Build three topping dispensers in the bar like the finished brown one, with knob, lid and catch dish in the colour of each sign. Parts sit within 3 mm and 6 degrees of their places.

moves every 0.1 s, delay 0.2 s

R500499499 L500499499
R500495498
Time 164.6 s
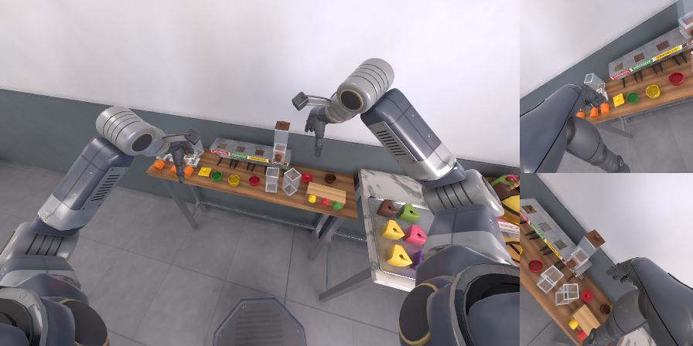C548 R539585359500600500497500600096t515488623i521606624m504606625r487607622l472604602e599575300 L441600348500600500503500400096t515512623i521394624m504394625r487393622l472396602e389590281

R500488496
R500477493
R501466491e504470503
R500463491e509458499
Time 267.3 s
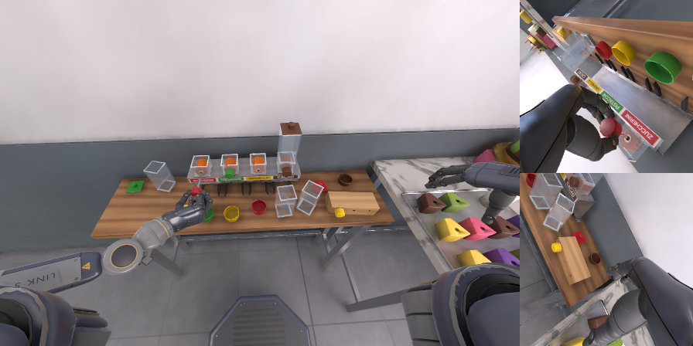C548 R616590308515598509448500585096t515488623i521606624m504606625r487607622l472604602e615591228 L448617332494511599406466498023t515472624i524434626m506434625r490457556l478458551e370561247

L500499500
L500498501
L500498503501500500500
L500499504
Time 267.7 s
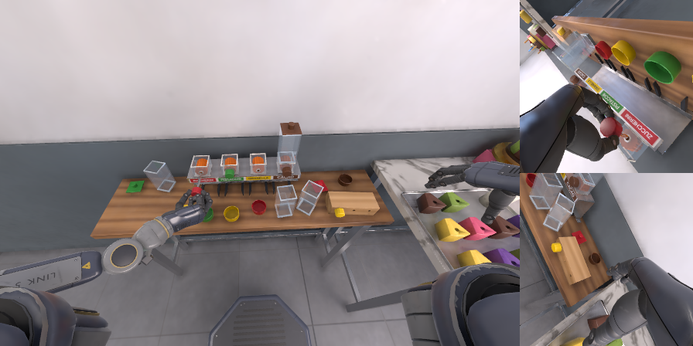C548 R616590308515598509448500585096t515488623i521606624m504606625r487607622l472604602e615591228 L448617332494511599406466498023t515472624i524434626m507434625r490457556l478458551e370561248

L500499504
L500499504
L499500505
L499500505
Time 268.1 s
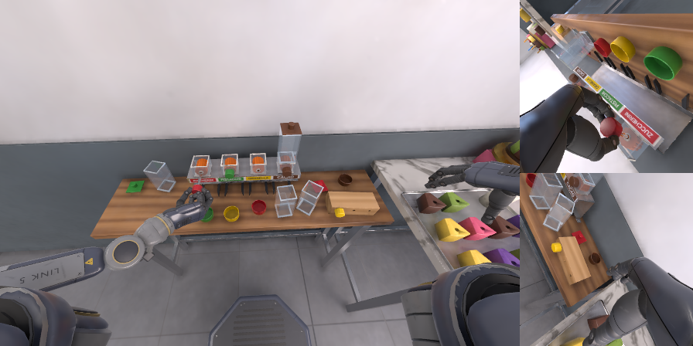C548 R616590308515598509448500585096t515488623i521606624m504606625r487607622l472604602e615591228 L448616335494510599406466497023t515472624i524434626m507434625r490457556l478458551e370561249

L499500504
hold
hold
L500499499
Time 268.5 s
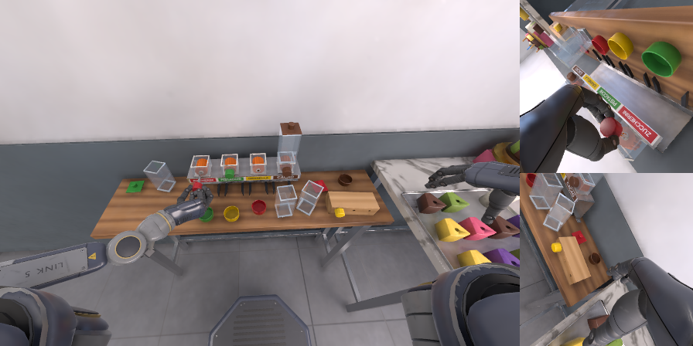C548 R616590308515598509448500585096t515488623i521606624m504606625r487607622l472604602e615591228 L448617337494510599406466497023t515472624i524434626m507434625r490457556l478458551e370561250

hold
L500499502
L500500507
L499501513
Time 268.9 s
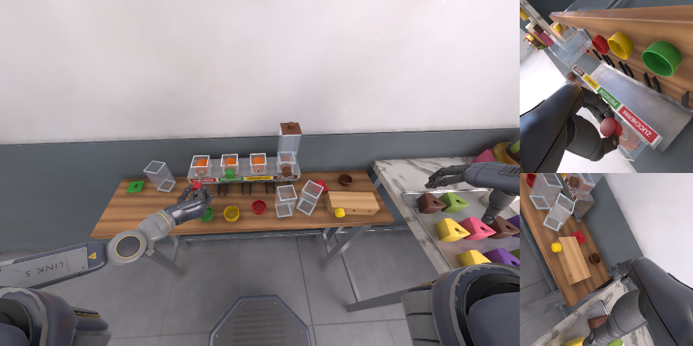C548 R616590308515598509448500585096t515488623i521606624m504606625r487607622l472604602e615591228 L448616337494510599406466497023t515472624i524434626m507434625r490457556l478458551e370561251

L498501518
L498499519
L499499517
L499499514
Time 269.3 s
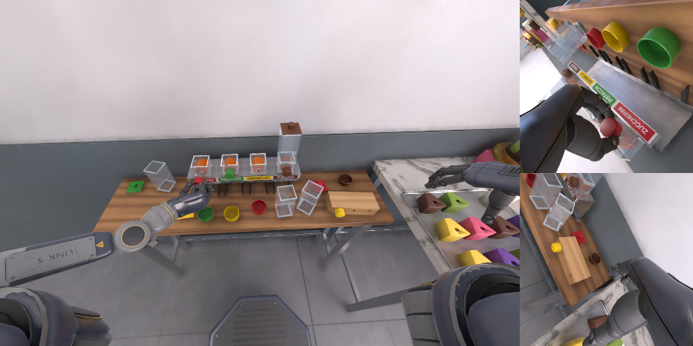C548 R616590308515598509448500585096t515488623i521606624m504606625r487607622l472604602e615591228 L448617345494510599406466497023t515472624i524434626m507434625r490457556l478458551e371562256

L499499511e503497512
L499500507e502497509
L499500504e501500504
Le500500501
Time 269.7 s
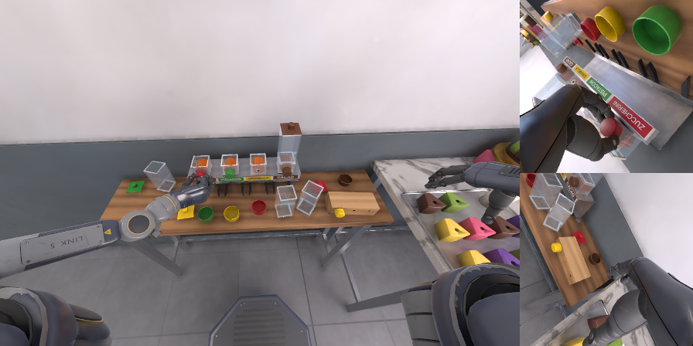C548 R616590308515598509448500585096t515488623i521606624m504606625r487607622l472604602e615591228 L448617350494510599406466497023t515472624i524434625m507434625r490457556l478458551e372561261

hold
L500500500
hold
hold
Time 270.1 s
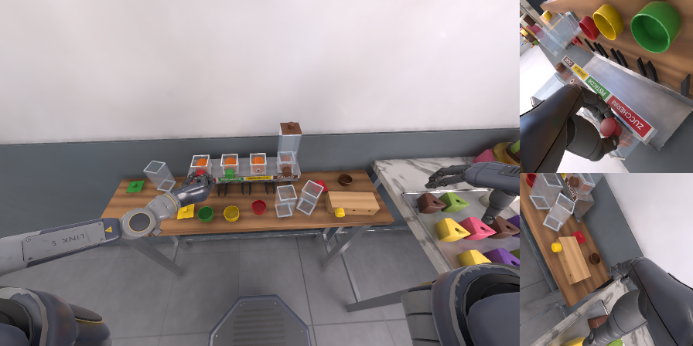C548 R616590308515598509448500585096t515488623i521606624m504606625r487607622l472604602e615591228 L448617351494510599406466497023t515472624i524434625m507434625r490457556l478458551e372561261

Lt502486496i498509497m500506498
Lt500501500i500501500m500501500
Lt500501500i500499500m500498500
L499500499t500502500i500497500m500497500
Lt500503500i500496500m500496500
Lt500508500i500492500m500492500r500501502l500501501
Li500491500m500492500r500502504l501502505
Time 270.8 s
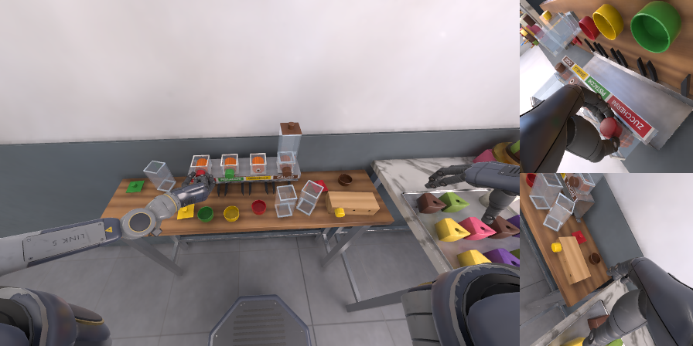C548 R616590308515598509448500585096t515488623i521606624m504606625r487607622l472604602e615591228 L447617351494510599406466497030t515476624i524431625m507431625r490457556l478458551e372562261

Li500491500m500496500r500501503l500501504
Li500493500r500501506l501502504
Li500494500l501501504
Li501494500r500501505l501500504
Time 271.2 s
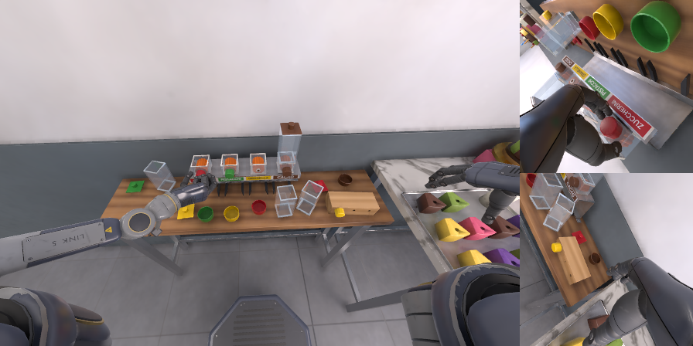C548 R616590308515598509448500585096t515488623i521606624m504606625r487607622l472604602e615591228 L447617351493510599406466497043t515483624i523425625m507424625r490459561l478460555e372562261

Lr500500502
Lt500499500r500500502
L501500498i501494501l500500501
hold
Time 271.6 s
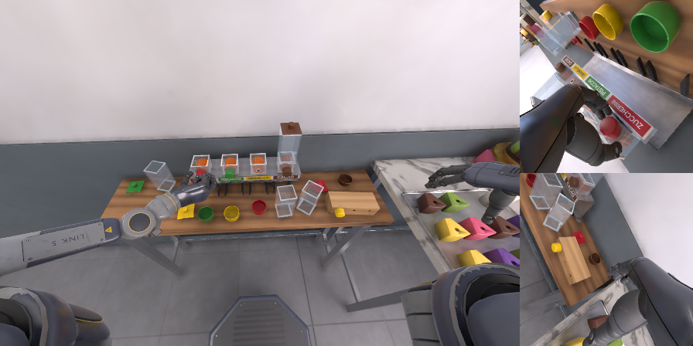C548 R616590308515598509448500585096t515488623i521606624m504606625r487607622l472604602e615591228 L447617351493510599406466497043t515483624i523425625m507425625r490460565l479461559e372562261

L500499498i501498501
Li500504500
hold
Li500504500
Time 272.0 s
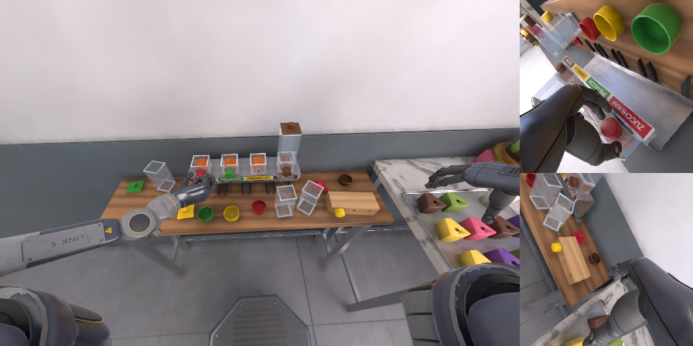C548 R616590308515598509448500585096t515488623i521606624m504606625r487607622l472604602e615591228 L448617350494510599406466497044t515482624i524421626m507425625r490460566l479461560e372561261

hold
Li500501500
L500500494
L500500484
L507500476t500497500i500502500m499501500
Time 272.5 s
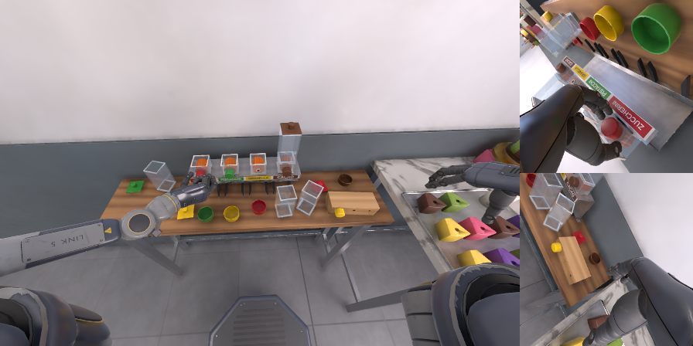C548 R616590308515598509448500585096t515488623i521606624m504606625r487607622l472604602e615591228 L448617350494510599406466497042t515482624i524424626m507425625r490460566l479461560e372561260

L519501473t500492499i499505499m499503499r500500498l500500498
L532504476500501500500t500499500i500501500m500501500r500501500l501500500
L543506482r500500501
L549507486501501500500r500500501l500500501
